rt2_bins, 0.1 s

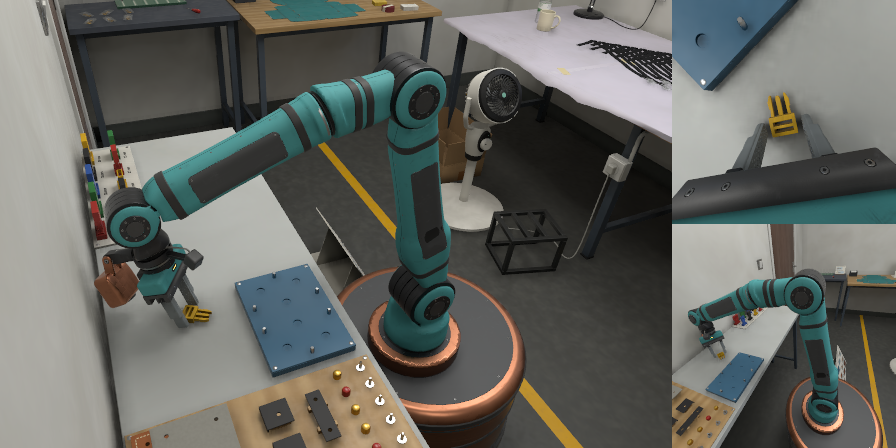R 638 -188 866, -17 24 -96, 82 58 0, 48. Base. Camera 1007 482 1632, -61 -51 -60, -66 75 4

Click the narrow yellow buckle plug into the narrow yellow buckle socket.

0 128 128 129 128 128 130 236 128 128 128
